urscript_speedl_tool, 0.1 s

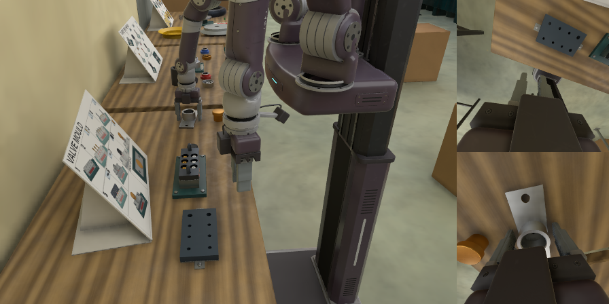R -173 645 1373, 0 100 0, -100 0 7, 78. L 19 437 618, 0 100 0, -25 0 97, 26. Base. Camera 658, -1 51 86, 100 2 0

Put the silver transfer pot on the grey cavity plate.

speedl(in_tool([0.001, 0.000, 0.007, 0.00, 0.00, 0.00]), a=5) # right
rq_move(44) # right
speedl(in_tool([0.000, 0.000, 0.000, 0.00, 0.00, 0.00]), a=5) # left
rq_move(185) # left
set_base([0.000, 0.000, 0.00])
